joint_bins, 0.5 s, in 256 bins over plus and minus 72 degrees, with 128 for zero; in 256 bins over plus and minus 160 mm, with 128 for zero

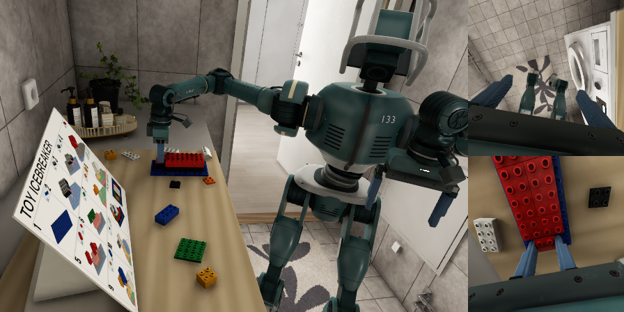R joints 88 119 -89 107 -89 89 -129, 210 -590 61, 1 -1 -100, 88 47 0, 30. L joints 116 26 -93 93 -66 96 -112, 438 79 223, 0 0 -100, 0 -100 0, 110. Torso joints 370. Base. Camera 1032 -122 562, -86 -23 -45, -31 94 12

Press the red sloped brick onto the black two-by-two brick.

127 128 127 128 128 127 128 52 128 128 128 128 128 128 128 255 128 128 128 128
